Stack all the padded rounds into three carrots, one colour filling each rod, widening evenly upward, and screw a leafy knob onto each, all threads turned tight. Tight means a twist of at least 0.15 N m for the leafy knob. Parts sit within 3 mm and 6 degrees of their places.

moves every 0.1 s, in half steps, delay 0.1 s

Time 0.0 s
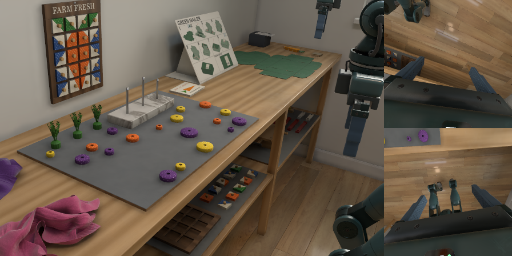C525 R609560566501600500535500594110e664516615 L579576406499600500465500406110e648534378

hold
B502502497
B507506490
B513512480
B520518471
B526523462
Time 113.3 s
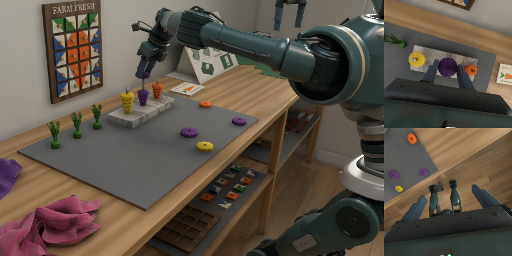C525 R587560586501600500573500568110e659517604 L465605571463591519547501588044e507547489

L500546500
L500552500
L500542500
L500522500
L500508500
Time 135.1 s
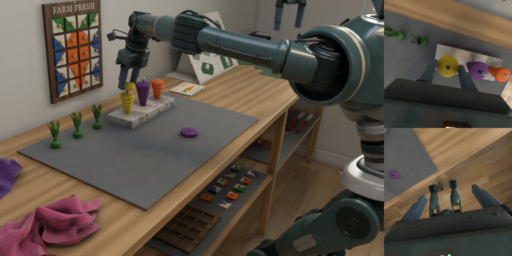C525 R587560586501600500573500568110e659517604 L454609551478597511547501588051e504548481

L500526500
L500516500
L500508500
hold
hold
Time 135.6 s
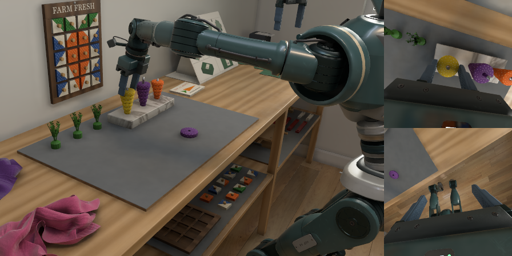C525 R587560586501600500573500568110e659517604 L454614551477597511547501588051e504551481

hold
hold
L500500500500500500513
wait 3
L506494498500500500508
L520482493500500502500
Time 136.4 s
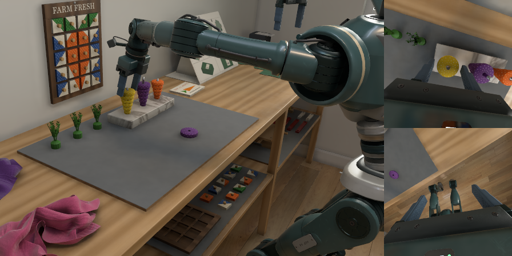C525 R587560586501600500573500568110e659517604 L454614551477597511547501588064e504551481

L541482485502500504500
L569500477504500506500
L584518470504500506500e493482434
L590526470504500506500
L588528470503500508500
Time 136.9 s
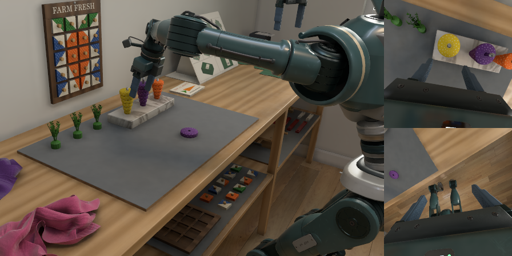C525 R587560586501600500573500568110e659517604 L468613547473595514547501588072e503547468

L588532470503500508500
L588534470504500506500
L586536470504500506500
L584540472502500506500
L584546472502500506500e498512498
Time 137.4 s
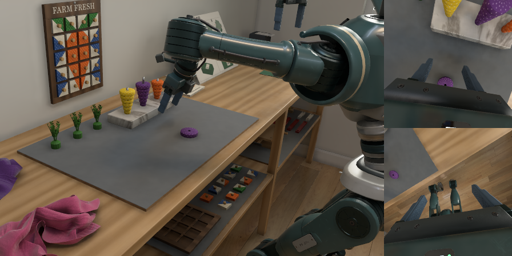C525 R587560586501600500573500568110e659517604 L491621539466592517547501588072e502547458

L569544477504500506500e498512506
L547540485502500504500
L526528492
L510514497500500500500
hold
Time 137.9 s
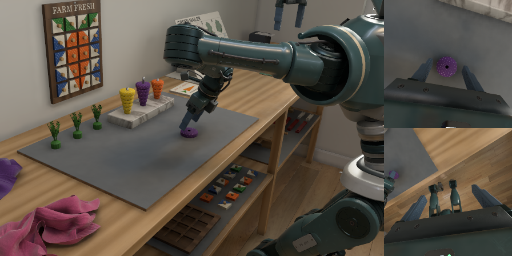C525 R587560586501600500573500568110e659517604 L507632534462590519547501588072e502551460

hold
L498514500
L498530500
L500532500
L500524500500502500500
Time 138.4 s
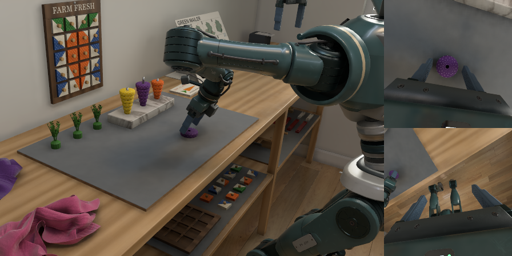C525 R587560586501600500573500568110e659517604 L507635534462590519547501588072e502553461

hold
L500504500
hold
L500500500500500500460
L500500500500500500460
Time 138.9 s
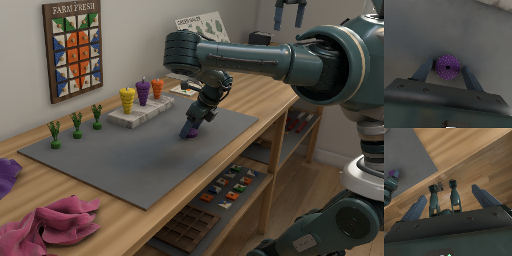C525 R587560586501600500573500568110e659517604 L507638534462590520548501588072e501555461

L500500500500500500460
L500500500500500500460
L500500500500500500490
L500500500500500500490
L500486500500500500490
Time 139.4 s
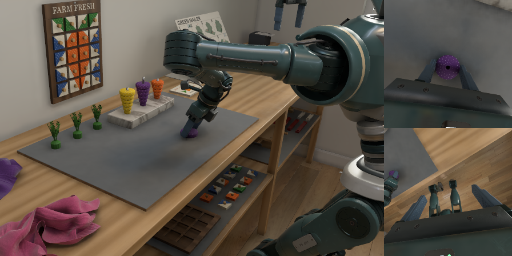C525 R587560586501600500573500568110e659517604 L507638534462590520548501588055e501555461

L498462502
L489440509e504468494
L475426522
L462424535
L451428544
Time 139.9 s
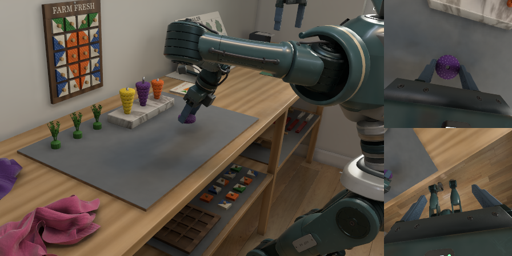C525 R587560586501600500573500568110e659517604 L503625537462590520548501588055e502549460

L443436550
L442442554
L440450556e505480536
L436454559e507480546
L434458559
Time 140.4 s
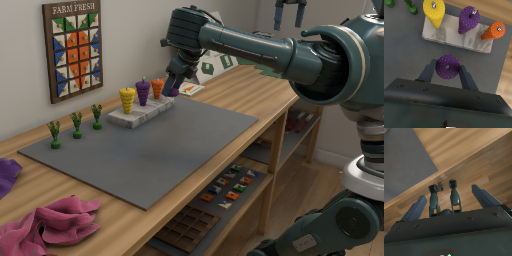C525 R587560586501600500573500568110e659517604 L488609551463591519548501588055e503543466

L432462561
L430468561
L430474563
L440486554
L455500539
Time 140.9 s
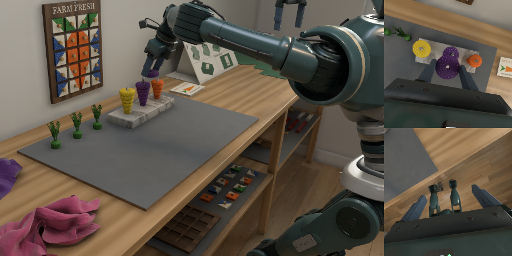C525 R587560586501600500573500568110e659517604 L470600567463591519548501588055e506542482

L473508522
L489506509
hold
hold
L500508500
L500516500
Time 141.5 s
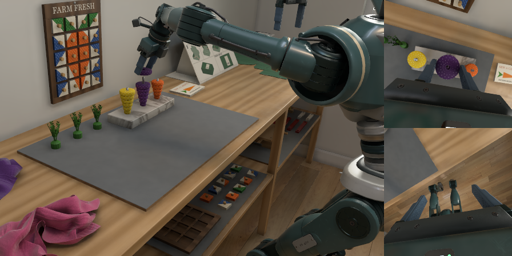C525 R587560586501600500573500568110e659517604 L465601571462591520548501588055e508545489

L500518500
L500518500
L500524500
L500530500
L500524500
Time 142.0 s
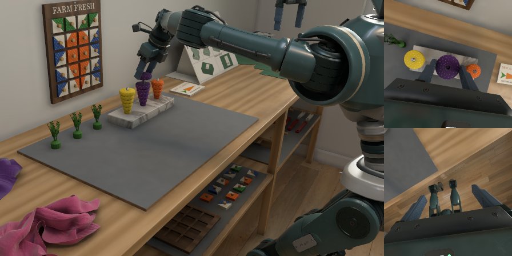C525 R587560586501600500573500568110e659517604 L465606571462591520548501588055e508547490

L500516500
L500508500
L500504500
hold
hold
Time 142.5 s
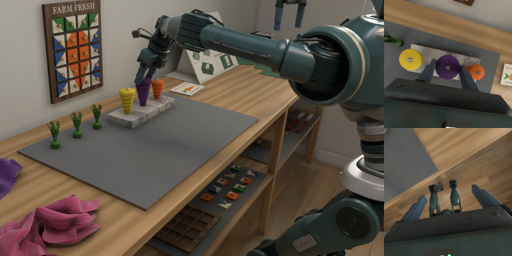C525 R587560586501600500573500568110e659517604 L465610571462591520548501588055e507549490

L500500500500500500515
hold
hold
hold
L500496500
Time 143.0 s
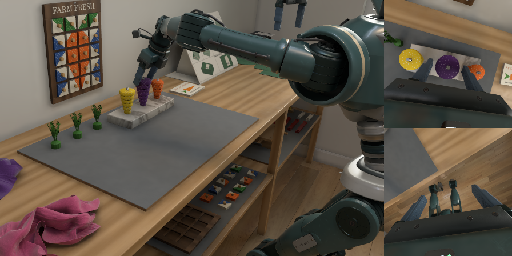C525 R587560586501600500573500568110e659517604 L465610571462591520548501588070e507549490

L500476500
L500456500
L500446500
L500448500
L500468500
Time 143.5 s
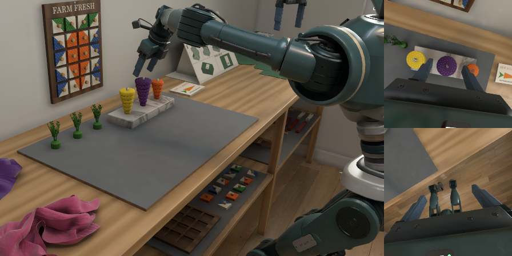C525 R587560586501600500573500568110e659517604 L465601571462591520548501588070e508546489

hold
hold
hold
L500500498
L497500492500498500500 B500500498
L495500484 B501500495
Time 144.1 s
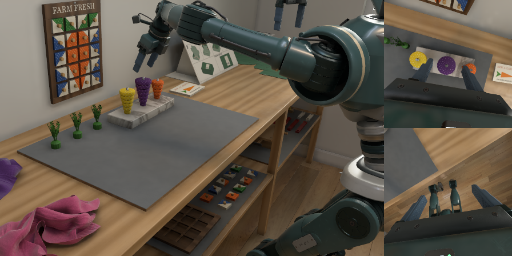C525 R587560586501600500573500568110e659517604 L465598571462591520548501588070e508544489

L492500478500496500500e495492484 B502499492
L492500472500496500500e494488474 B503499490
L492500467500496500500 B504500487
L489500459500494500500 B505500485
L487500453500492500500 B505500483
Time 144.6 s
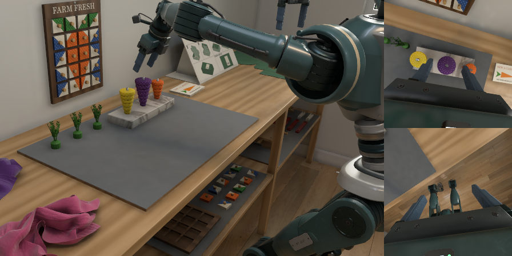C525 R590560589501600500576500565110e662517604 L465598571462590520548501588070e505542488

L486500449500492500500 B505499482
L486500445500492500500 B505499480
L484500441500492498500 B506500479
L484500441498492498500 B507500478
L482500437498490500500 B507499477
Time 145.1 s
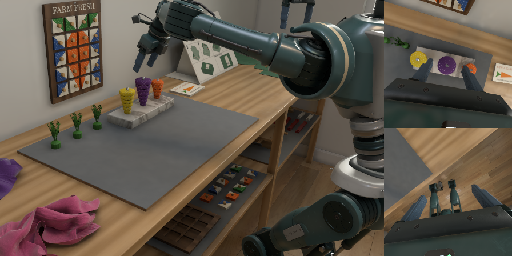C525 R596560594501600500581500559110e668517604 L464598571463591520547500588070e500542487

L484500437500490500500 B506499476
L486500437500490500500 B506500476
L483500435500490500500 B507500477
L482502439500492500500 B507499478
L482500443500492500500 B506499478
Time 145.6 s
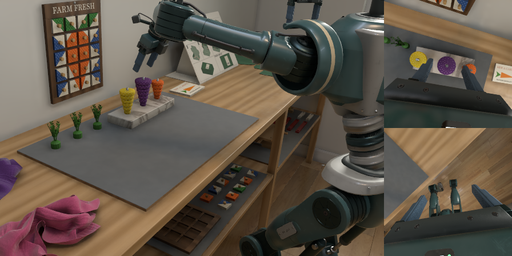C525 R602560599501600500585500552110e675517603 L464598571462591520547500588070e495542487

L486498445500492500500 B506499479
L486500447500492500500 B505500481
L487502453498494500500 B505500483
L489500459498494500500 B504500484
L491498465500494500500 B504499486
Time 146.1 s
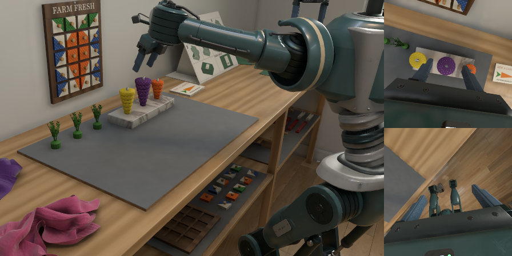C525 R609560603501600499589500546110e682517602 L465598572462591520548501588070e491545486

L492500470 B503500489
L492500476500496500500 B503500492
L495500484e501496488 B502500494
L497500492 B501500496
hold
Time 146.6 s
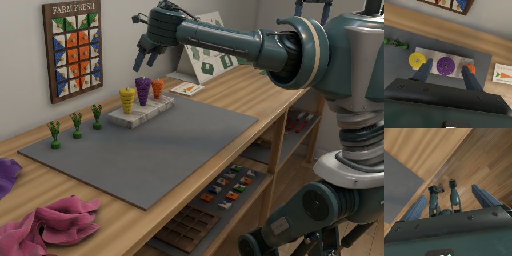C525 R612560605501600499591500542110e685517601 L465598572462591520548501588070e490546487

hold
hold
L500500500
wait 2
L493484490500500500482
L482470477500500498500
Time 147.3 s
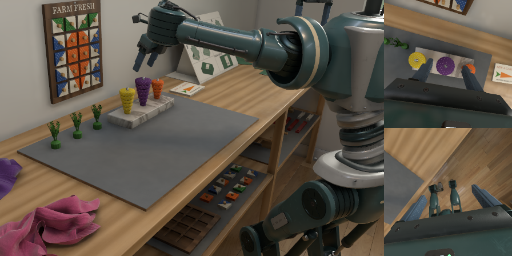C525 R612560605501600499591500542110e686517601 L465598572462591520548501588070e490546487

L461486455498500496500
L441516432495500492500
L432536421495500490500
L432542421495500492500
L437544424495500492500
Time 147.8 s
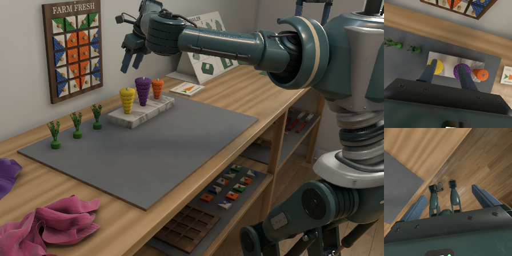C525 R612560605501600499591500542110e686517601 L453598559467593518548500588052e490550476

L439546426495500492500
L439552426495500492500
L443556430495500492500
L458550451496500494500
L474540470
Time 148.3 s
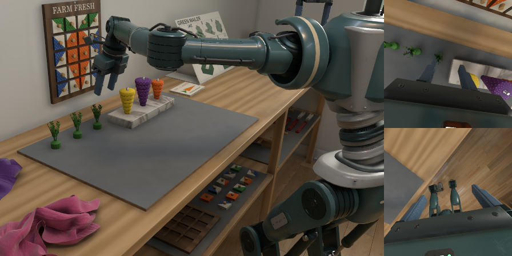C525 R612560605501600499591500542110e686517601 L437612539475596514548500587052e491555468

L489522487
L498508496500500500500
hold
hold
L500498500
L500504500
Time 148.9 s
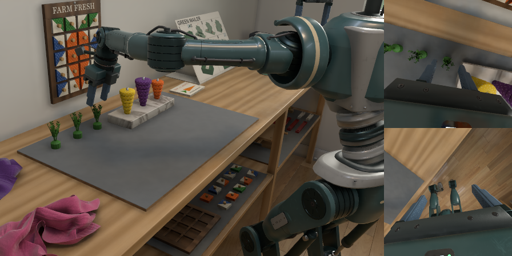C525 R612560605501600499591500542110e686517601 L434618535476596513549501587052e492556468

L500530500
L500562500500500500494
L498582500
L500588500500500500490
L500566500
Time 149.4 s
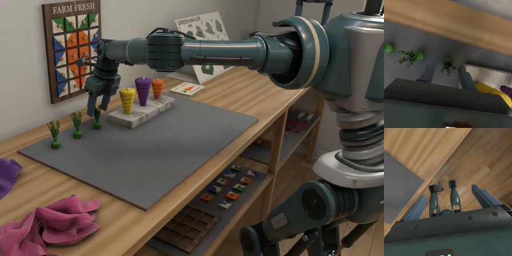C525 R612560605501600499591500542110e686517601 L433629534476596513549501587052e491557470

L500540500500500500460
L500516500500500500460
L500504500500500500466
hold
L500494500
